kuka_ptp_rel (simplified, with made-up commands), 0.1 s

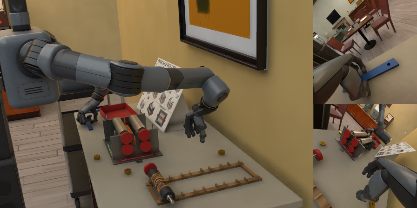R joints 56 63 -64 78 120 -71 -84, 575 -262 106, 1 0 -100, -16 99 0, 51, tips 17 13 124, 26 79 125, 6 81 125, -16 80 121. L joints 35 83 -74 111 97 -82 -144, 304 397 -5, -1 -1 -100, 100 8 -1, 9, tips 17 -27 107, 25 -62 109, 6 -44 75, -13 -40 67. Torso joints 766. Base. Camera -25 -1446 666, 34 89 -31, 92 -38 -8

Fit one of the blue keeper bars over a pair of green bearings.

L: PTP_REL {A1 0.01, A2 0.03, A3 0.01, A4 0.06, A5 0.01, A6 -0.01, A7 0.03}
L: GRIP(0.0)
L: SET_thumb({thumb_x 0.0, thumb_y -2.3, thumb_z -0.7})
L: SET_index({index_x 0.0, index_y 1.8, index_z -0.7})
